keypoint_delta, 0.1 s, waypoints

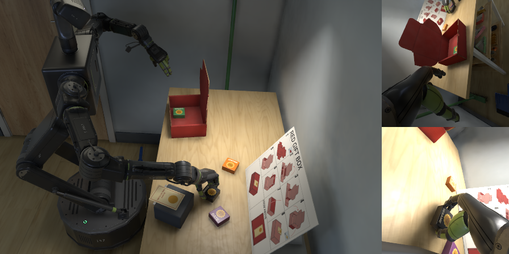R 91 1078 820, 29 94 -17, 58 -4 82, 53, tips 15 13 124, 24 80 126, 6 81 125, -10 42 56, -22 42 51. L -136 970 1532, 27 94 19, -65 3 76, 96, tips 15 12 123, 24 -106 124, 7 -106 125, -10 -40 66, -21 -39 60. Base. Camera 1888, 1 67 74, 100 -2 0

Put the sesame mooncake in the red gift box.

R501454501508500510492502488t501518498i499490499m500492498r500500500l500500500 L501500500498499500498500500t500499501i500500500m500500500r500500500l500501499 B500500500
